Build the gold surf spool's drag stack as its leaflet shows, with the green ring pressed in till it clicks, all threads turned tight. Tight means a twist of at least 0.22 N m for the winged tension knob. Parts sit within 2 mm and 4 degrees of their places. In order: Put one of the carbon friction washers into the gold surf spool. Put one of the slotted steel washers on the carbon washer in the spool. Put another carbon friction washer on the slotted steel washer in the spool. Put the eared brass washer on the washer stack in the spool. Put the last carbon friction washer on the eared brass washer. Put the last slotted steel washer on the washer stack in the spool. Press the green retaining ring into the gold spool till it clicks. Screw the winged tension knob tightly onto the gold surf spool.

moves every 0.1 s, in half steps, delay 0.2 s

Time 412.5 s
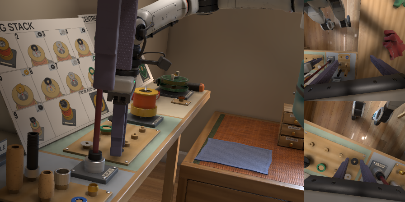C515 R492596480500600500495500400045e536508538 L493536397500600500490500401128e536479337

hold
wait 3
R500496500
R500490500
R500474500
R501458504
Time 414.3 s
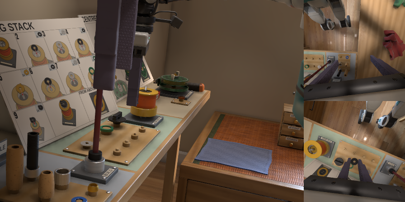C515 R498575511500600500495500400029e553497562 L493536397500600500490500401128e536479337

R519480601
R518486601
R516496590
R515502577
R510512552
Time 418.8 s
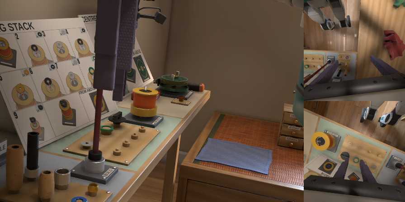C515 R489575516501600500495500400044e547498557 L493536397500600500490500401128e536479337

R460526415
R465530428
R474536445
R483540465
R492536484
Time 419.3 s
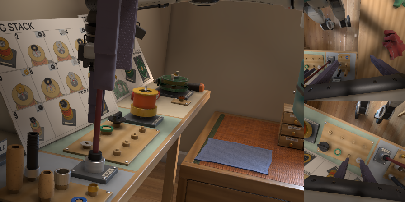C515 R478582492501600500495500400044e534503536 L492536397500600500490500401128e536479337

R497524497
R500512500
R500506500
R500502500
hold
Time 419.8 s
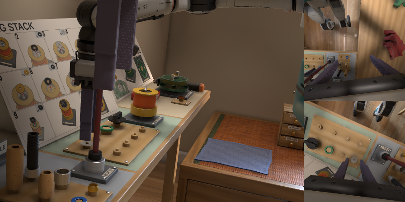C515 R475590485500600500495500400044e533507530 L493536397500600500490500401128e536479337

hold
hold
R500504500
R500508502
R500518502
R500522502
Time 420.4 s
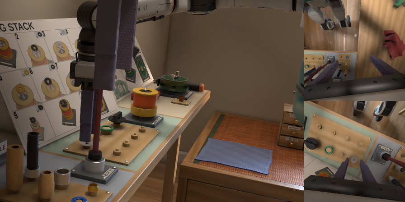C515 R475591485500600500495500400044e533508530 L493536397500600500490500401128e536479337

R500520500
R500512500
hold
hold
R500500500500500500482
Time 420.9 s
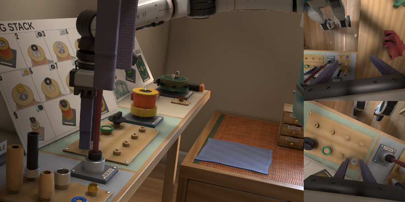C515 R474596485500600500495500400044e533510529 L493536397500600500490500401128e536479337

hold
hold
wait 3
R500496500
R500490500
R500474502
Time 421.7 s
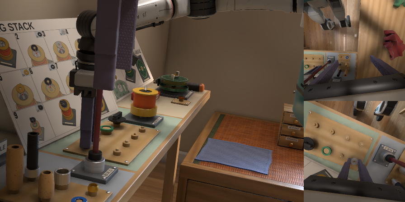C515 R474596485500600500495500400029e533510529 L493536397500600500490500401128e536479337

R503458505
R510442521500506500500
R520436539500512500500
R532448565500518500500e529462570
R540464583500522498500
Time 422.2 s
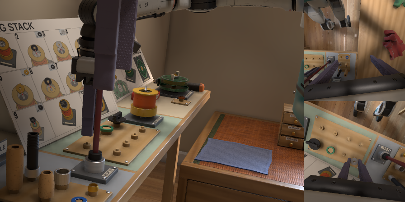C515 R475587487500600500493500400029e533505533 L492536397500600500490500401128e536479337

R544472592499524498500
R544472594499526498500
R546472595500526498500
R544472592500524498500
R544472592500524498500
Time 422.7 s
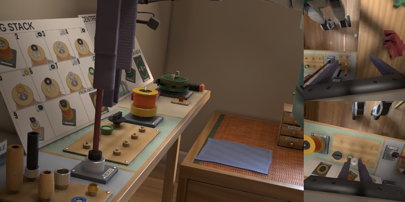C515 R485576509500600499473499404029e545498554 L493536397500600500490500401128e536479337

R546476595500526498500
R544480594502524500500e567488548
R542486592502522500500
R538494583500520498500
R533502569500518498500
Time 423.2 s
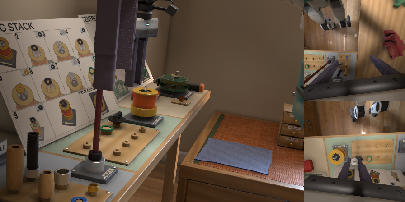C515 R498569535499600500451500413029e564495571 L492536397500600500490500401128e536479337

R522512546500512500500
R513522526500508500500
R504520511
R501512504502502499500
R500504500
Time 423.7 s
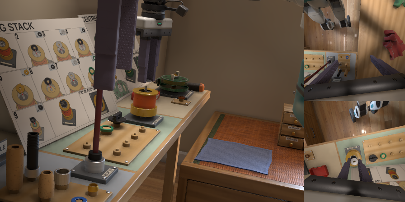C515 R505571551500600499439499421029e575497577 L493536397500600500490500401128e536479337

hold
hold
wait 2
R500502500
R500506500
R500510500
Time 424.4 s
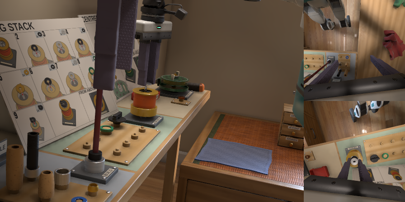C515 R505572551500600501439501421029e575497577 L493536397500600500490500401128e536479337

R500512500
R500514500
R500516500
R500512500
R500506500
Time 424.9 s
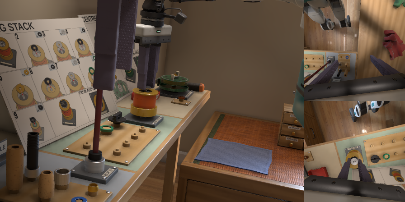C515 R505575551500600500439501421029e575498577 L493536397500600500490500401128e536479337

R500502500
R500502500500500502510
R500500500500500502507
hold
hold
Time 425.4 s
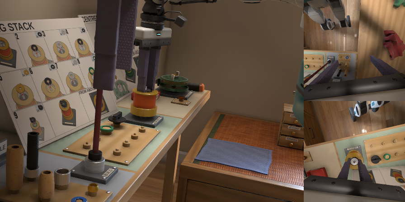C515 R505577551500600500439500421029e575498577 L492536397500600500490500401128e536479337

hold
hold
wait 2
R500498500500500500513
R500492500
R500478498
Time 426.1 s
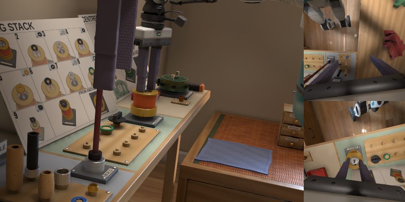C515 R505577551500600500439500421036e575498577 L493536397500600500490500401128e536479337

R497466493
R482468471
R466478445
R456496426500500498500e438492467
R452510417e428492456
